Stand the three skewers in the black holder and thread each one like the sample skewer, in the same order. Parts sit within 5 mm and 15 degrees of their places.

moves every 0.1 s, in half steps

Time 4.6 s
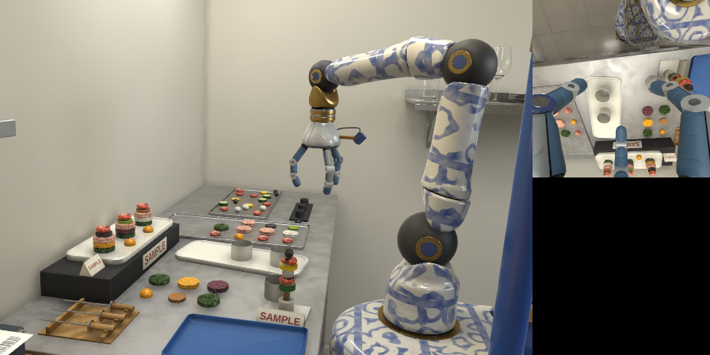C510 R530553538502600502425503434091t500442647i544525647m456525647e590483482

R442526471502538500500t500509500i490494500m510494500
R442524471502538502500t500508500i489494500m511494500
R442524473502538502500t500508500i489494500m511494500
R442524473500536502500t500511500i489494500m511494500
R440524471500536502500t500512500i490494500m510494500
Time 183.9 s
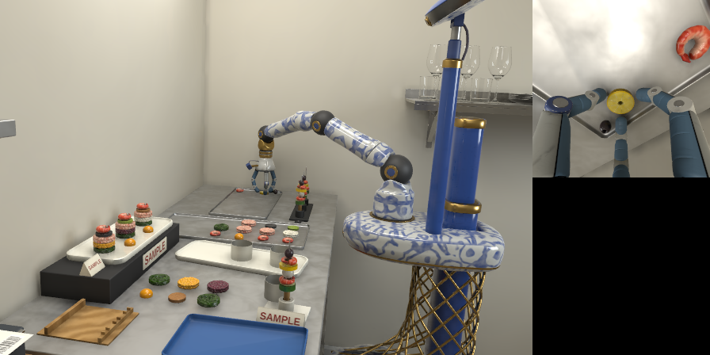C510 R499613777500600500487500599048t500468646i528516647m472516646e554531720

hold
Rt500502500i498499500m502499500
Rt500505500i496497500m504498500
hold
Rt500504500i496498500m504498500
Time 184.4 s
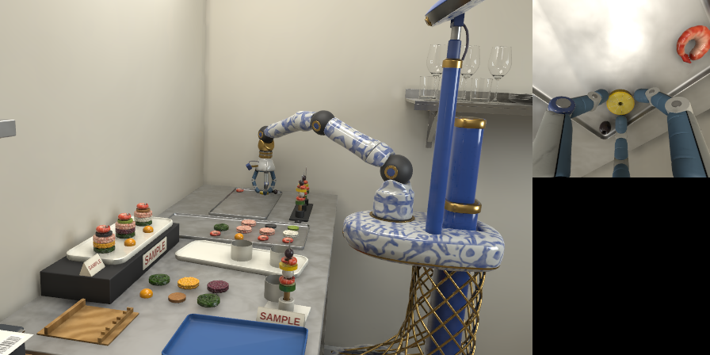C510 R499614777499600500487500599042t500471646i525514647m475515646e554531720

Rt500504500i496498500m504498500
Rt500504500i496498500m504498500
Rt500502500i498499500m504498500
Rt500502499i496498498m504498498
Rt500505498i492496497m507496497
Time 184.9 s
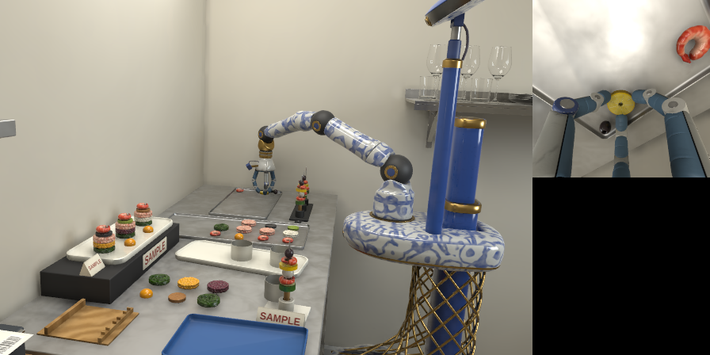C510 R499614777499600500487500599035t500475647i522513647m478513647e554531720

hold
R500494500i493496497
R502466498
R507436493
R523424474
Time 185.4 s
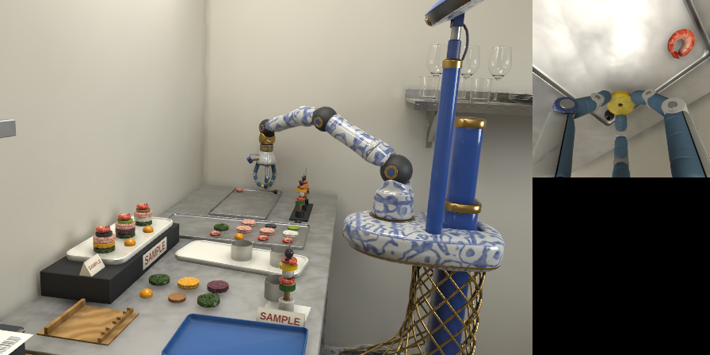C510 R501604776499600500487500599033t500475646i521512646m478512646e555527718

R541426454498502500500
R551432442498504500500
R556438437
R556442435500504498500
R556442435
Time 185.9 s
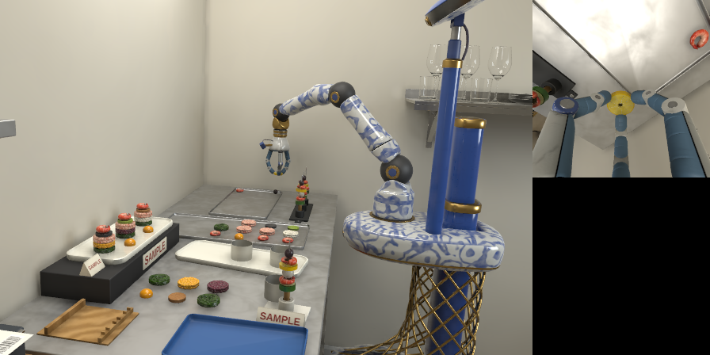C510 R515586760499600500490500599033t500475646i521512646m478512646e568503703

R559442433498504498500
R559442433
R556444435498504498500i495497498
R556442435
R558442435498504498500
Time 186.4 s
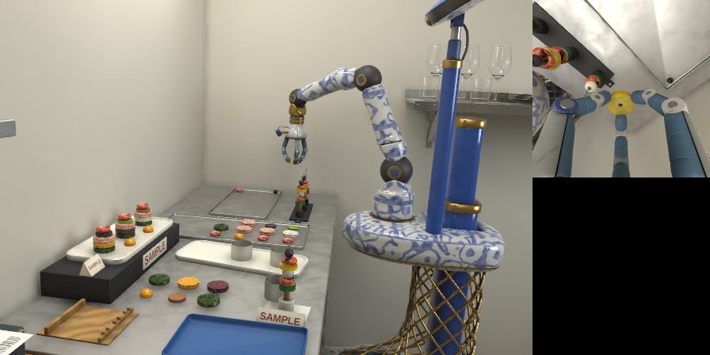C510 R529572743499600500493500600033t500475646i521512646m478512646e587488689

R558444437
R546452447498502500500
R534464459498502500500
R518482477
hold
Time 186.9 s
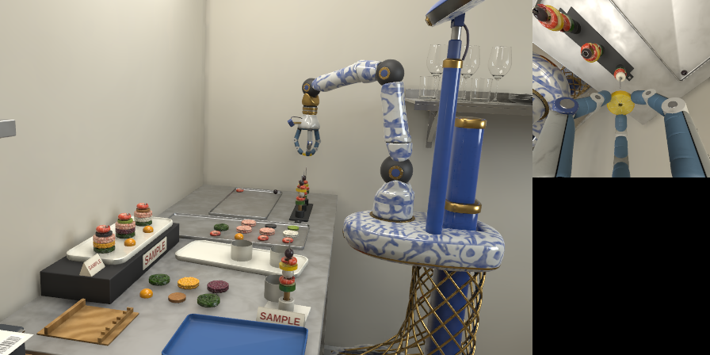C510 R540561731499600500495500600033t500475646i521512646m478512646e604483681

R500500500
hold
R500498500
hold
R498514500
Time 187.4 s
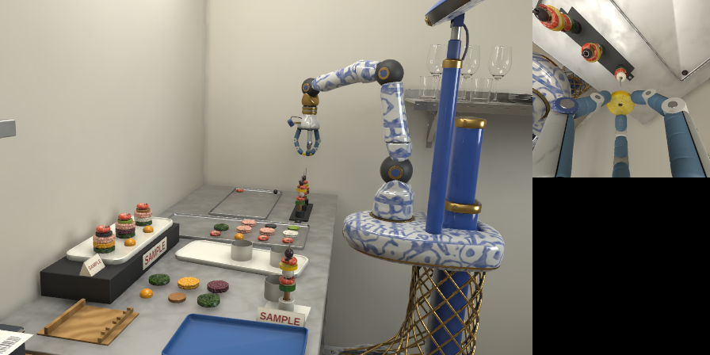C510 R540561731499600500495500600033t500475646i521512646m478512646e604483681

R500540500
R500552500
R500548502
R500546500
R500548500
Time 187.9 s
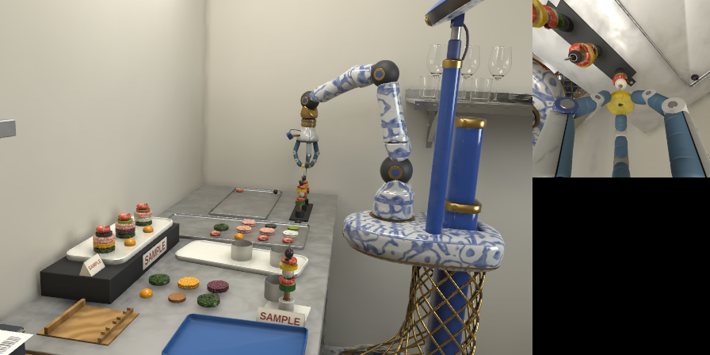C510 R540573731499600499495501600033t500475646i521512646m478512646e600483682

R500554500
R502564500
R502556500t500502499i498498499m503498499
R500530500t500499500i499500500m501500500
Ri501501500m499501500
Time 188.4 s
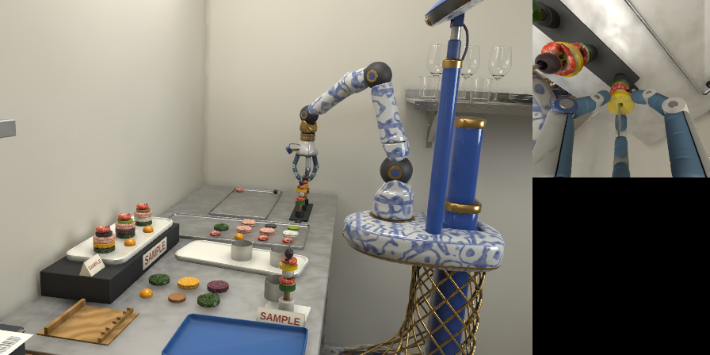C510 R540587731500600499495501600035t500474646i522512646m478512647e595485684

R500500500t500499500i501501500m498501500
Rt500498500i502501500m498501500
R500500500t500497500i502501500m498501500
Rt500497500i503502500m498501500
R500488500m498501500
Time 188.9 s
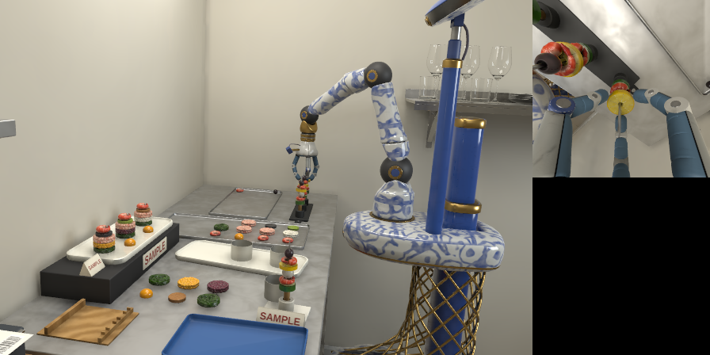C510 R540587731499600499495500600040t500471647i524514646m475514647e595485684

R500456500
R495432505t500496500i504502500m496502500
R481422515502502500500t500495500i505503500m496503500
R463440528504502503500i504502500
R442482540503502507500
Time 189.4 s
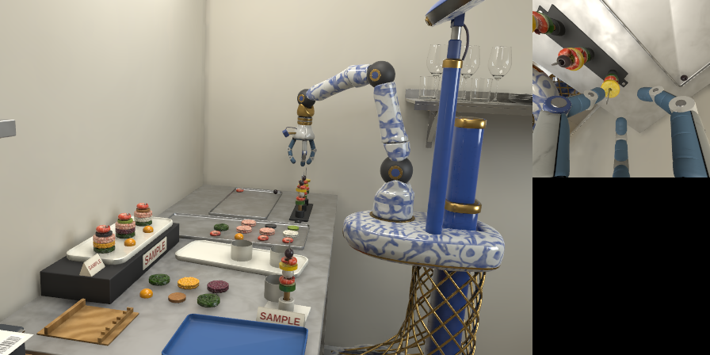C510 R534571735497600501496499600052t500466647i530517647m471517647e597484683

R428520552505502509500
R425536558505502509500
R425538556506504509500
R425538554506504511500
R425538556506502511500
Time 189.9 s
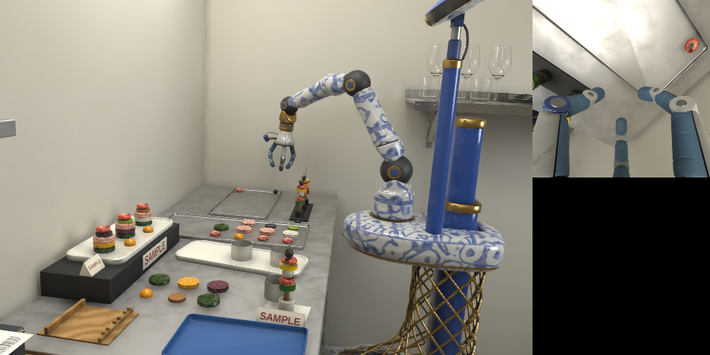C510 R513581750490599505499495600053t500466647i530517647m470517647e578492692

R425538558506502511500
R425538556506502511500
R425538556506504511500
R423538555506504511500
R425538556506502511500
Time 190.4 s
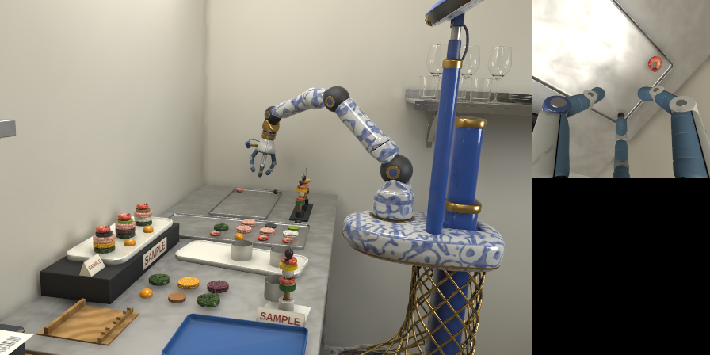C510 R492591766482598510502490599053t500466647i530517647m470517647e563507704

R425540556506502511500
R425540556506504511500
R428536552506502511500
R442530542506502509500
R460520529505502507500
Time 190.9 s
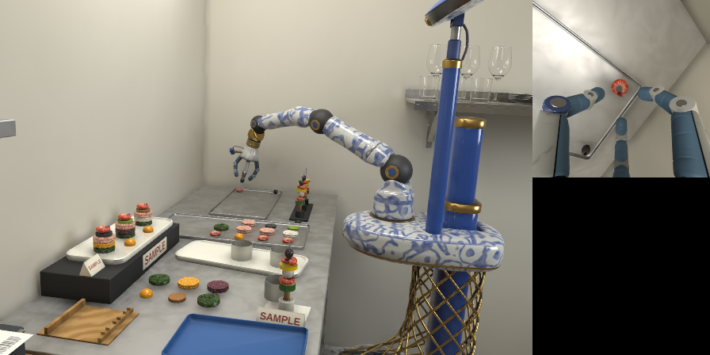C510 R475600779475596515506486599053t500466647i530517647m470517647e552529715

R481510515
hold
hold
R486524508
R478548512
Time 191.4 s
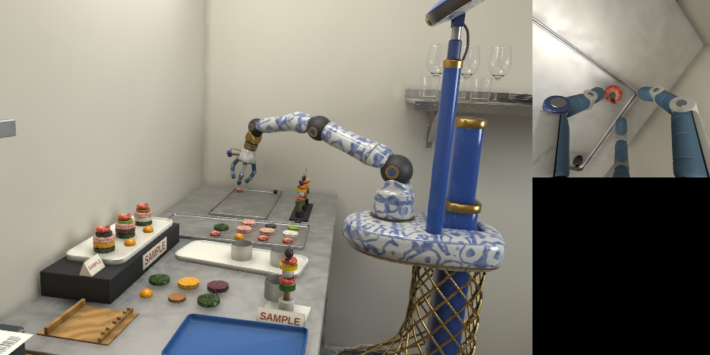C510 R472604781474595515506486599053t500466647i530517647m470517647e550536718

R484556511
R495546505
R500528502
R500510500
hold
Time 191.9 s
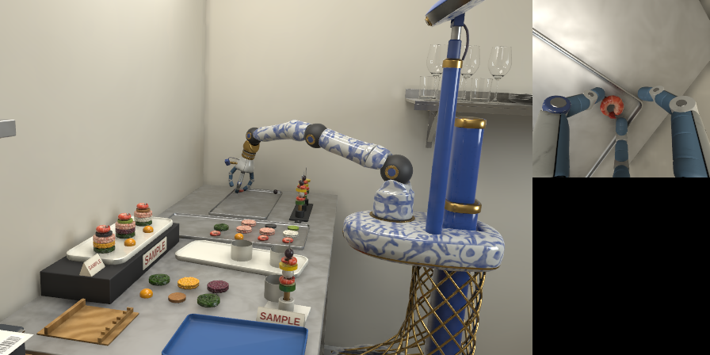C510 R470612782473595515506486599052t500466646i530517647m471518647e548543720

Rt500502500i498499500m502498500
Rt500508500i493496500m507495500
Rt500511500i490494500m510493500
Rt500511500i490494500m510494500
Rt500501499i498499499m502499499
Rt500503498i497499498m505495497
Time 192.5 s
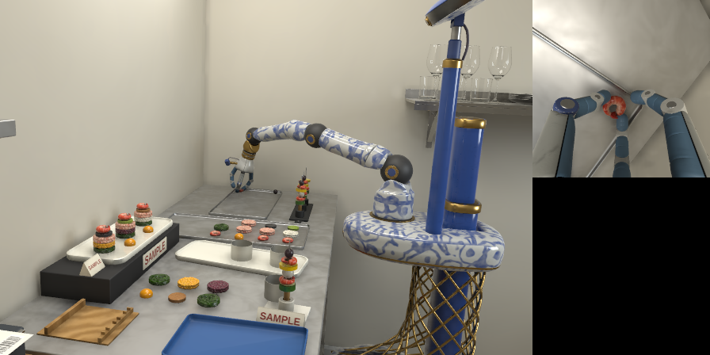C510 R470613782473595515506486599034t500474647i520511646m478515648e548543720

R500496500t500502498m504495497
R507466495500498500500t500504499
R516436491500494500500i499499500
R534430478500484500500m503496499
R549440464500474500500m503495499
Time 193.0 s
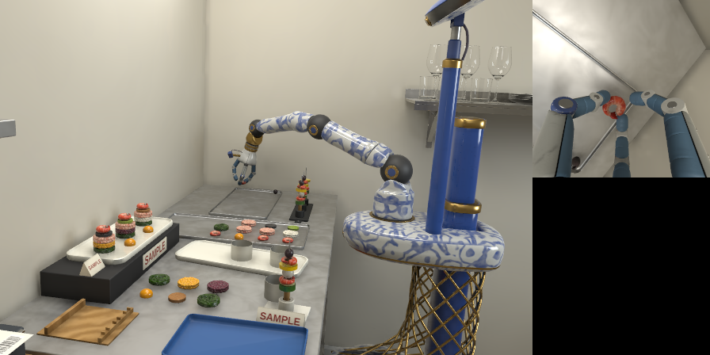C510 R474602780472595514500485599033t500474646i519511645m479514646e552531717

R558452458500466500500
R560462458500464498500
R560466458498464498500t500504499i499499500m504495498
R559466456498464498500t500505499m505494498
R558464458498462500500i497499499m506494497
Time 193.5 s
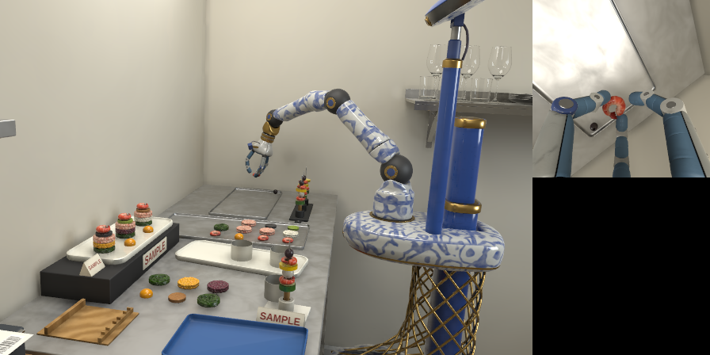C510 R488592769469595506471484594032t500474646i518510645m478514647e566508710

R560464458498462500500t500506498i497499499m507493497
R560466460498464498500
R558466460498464498500
R558466458498462498500
R560466460498462498500
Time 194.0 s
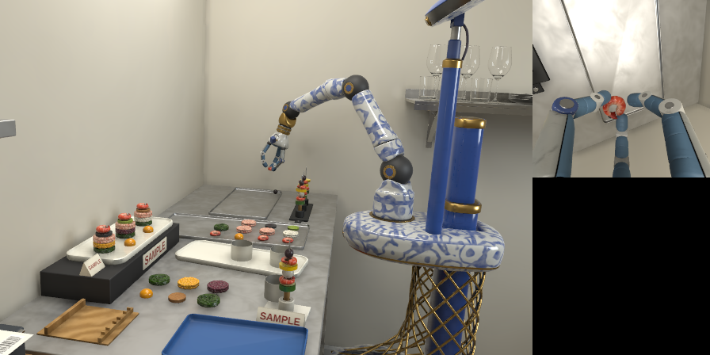C510 R506581756469595494437484576029t500475646i515509644m479514646e581495705

R558466460498464498500
R558466460498464500500
R558464458498462500500
R558464458498464498500
R558466460498464498500
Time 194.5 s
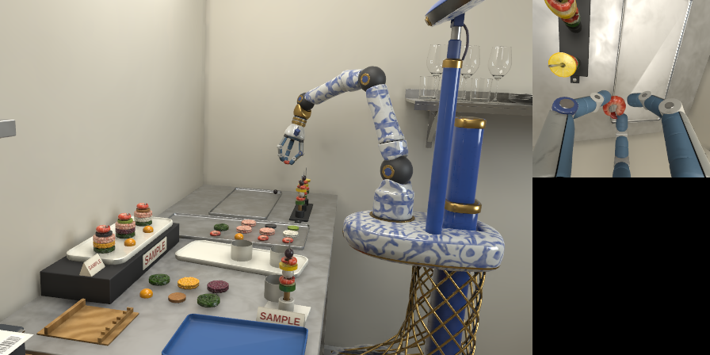C510 R522571744472595484415484550029t500475646i515509644m479513646e594488697

R558466460498462498500
R558464460498462498500m505493498
R556466461498464500500
R547472466498470500500
R535478474498478498500
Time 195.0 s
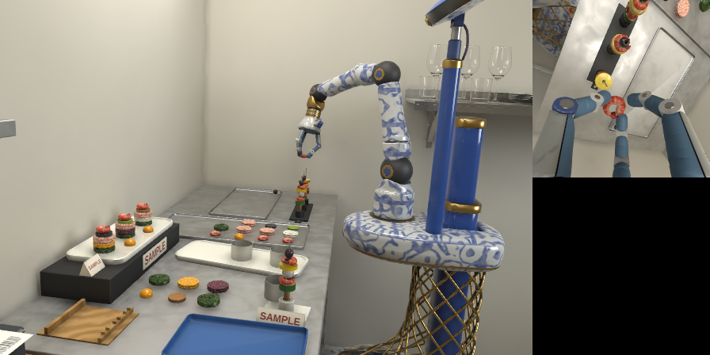C510 R538562732479595476403483520029t500475646i515509644m478513647e604483688

R519486487498488498500
Rt500505498i501500500m504493497
Rt500503499i503501501m502495499
hold
R500504500t500504499
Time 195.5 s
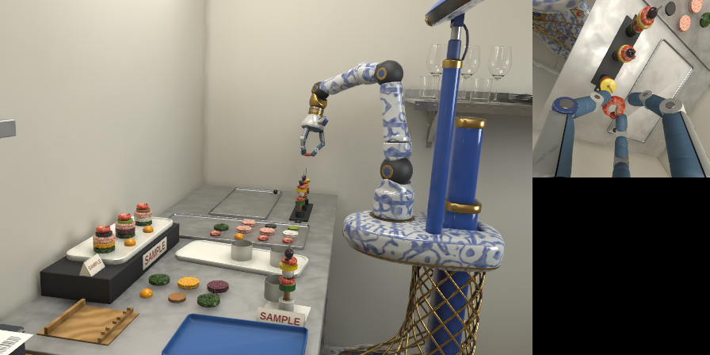C510 R540561731481595475402484515031t500475646i517510645m477513647e605483687

R497524495m504495498
R496542489
R495546491
R498542498
R500540500
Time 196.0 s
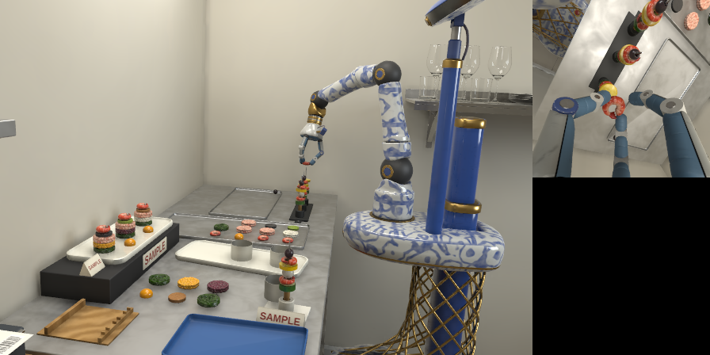C510 R539571729481595474402485515032t500475647i518510645m477513647e603484688

R500542500
R500552500
R500556500t500503499m503497499
R500538500t500501500m501499500
R500516500t500499500m499500500
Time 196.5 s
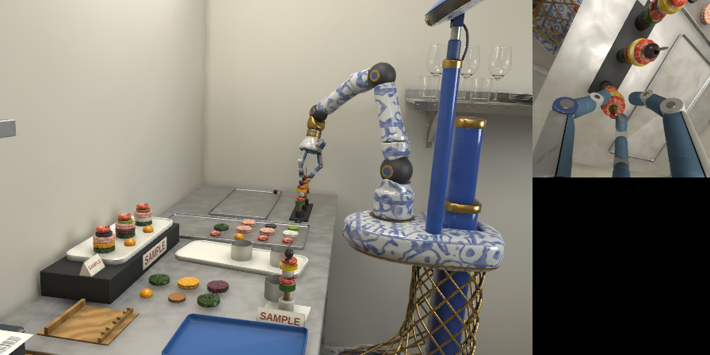C510 R539583729481595474402485515032t500474647i518510645m477514647e600485692

Rt500499500i501501500m499500500
Rt500498500i502501500m498501500
Rt500498500i503502500m498501500
Rt500494499i507504500m495502499
Rt500496500i507504501m496502499
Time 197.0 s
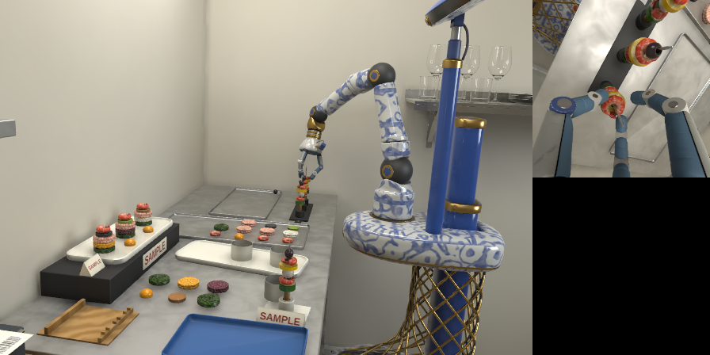C510 R539584729481595474402484515038t500472647i520512645m475515647e600485692

R500482500t500497500i506504501m498501499
R500450500
R494430511502496498500t500506500i497499501m506497500
R480428531505490497500t500511500i492495501m509495500
R466450553507486493500t500504499i496498499m504498499
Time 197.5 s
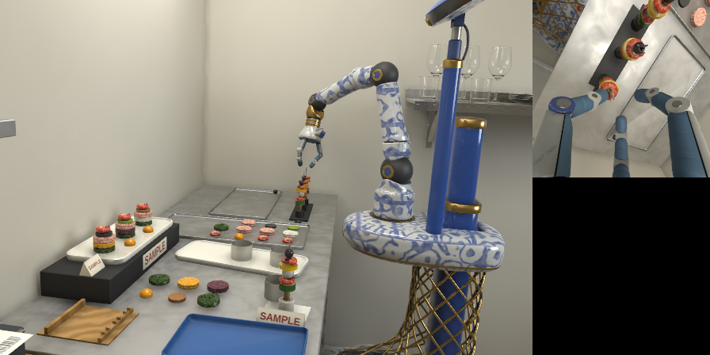C510 R537571732483596476402485511039t500473647i524514647m476514647e601484691

R455484571510480492500t500501500i499499500m501500500
R451516579512478490500t500503500i497498500m503498500
R451542579514478490500t500504499i496498499m503498499
R454556573514476492500t500502500i499499500m501499500
R458562568514476492500t500501500i499500500m501500500
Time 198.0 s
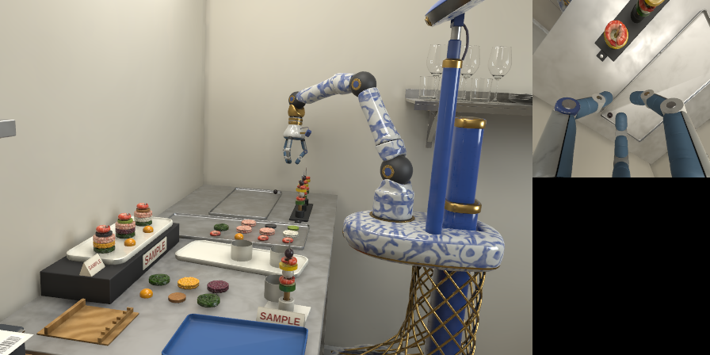C510 R525576753496599484401494490029t500478646i519511646m480511646e585494707

R458564568514478490500t500503499i496497499m504498499
R458566566514478490500t500501500i499499500m501500500
R458566566514478492500t500501500i498499500m501499500
R459566568514478492500t500504499i495497498m505497498
R465560561514480492500t500500501i499500500m500500501
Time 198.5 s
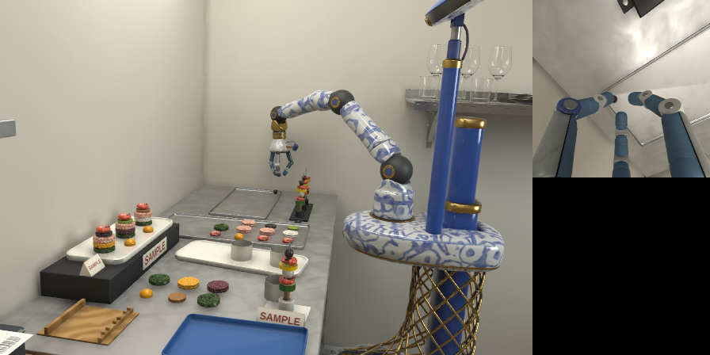C510 R515593771507600495405505469023t500480646i516509646m483510645e569513720

R469550549511482494500t500498501i502501501
R480532531509488497500t500497501
R493516515
hold
R500500500
